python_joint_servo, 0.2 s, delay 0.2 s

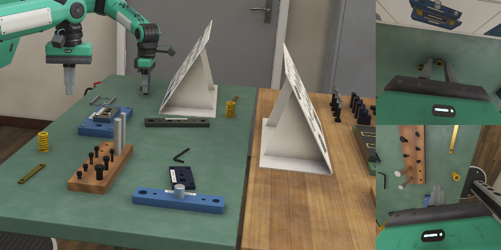R joints 98 68 -87 119 -83 97 -52, 485 -338 184, 0 0 -100, -97 -23 0, 0. L joints 86 53 -98 105 84 -80 52, 567 284 24, 0 0 -100, -1 -100 0, 32. Torso joints 622. Base. Camera 931 -1635 582, -10 94 -34, 99 12 5
right.servo_j([1.702, 1.185, -1.519, 2.079, -1.450, 1.695, -0.899])
right.gripper.move(0.000)
left.servo_j([1.499, 0.932, -1.707, 1.831, 1.475, -1.393, 0.903])
left.gripper.move(0.032)
torso.move(0.622)
base.move(0.000, 0.000, 0.000)

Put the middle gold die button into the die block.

left.servo_j([1.497, 0.932, -1.708, 1.830, 1.473, -1.391, 0.903])
left.gripper.move(0.000)
